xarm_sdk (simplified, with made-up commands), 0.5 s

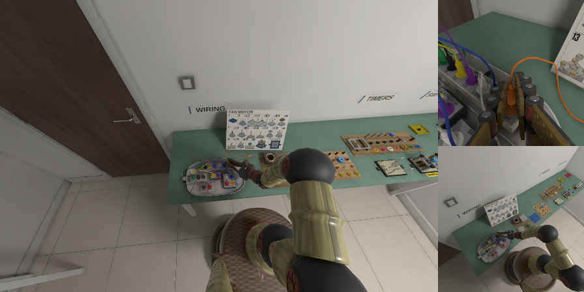R 489 108 76, 64 61 -46, 69 -72 1, 12. Base. Camera 46 190 935, 56 -2 -83, -3 -100 0
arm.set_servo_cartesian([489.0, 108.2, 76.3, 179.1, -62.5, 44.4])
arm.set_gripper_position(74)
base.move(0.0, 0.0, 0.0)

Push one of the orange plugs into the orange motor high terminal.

arm.set_servo_cartesian([483.9, 103.8, 73.9, 178.9, -62.0, 44.5])
arm.set_gripper_position(61)
base.move(0.0, 0.1, 0.0)
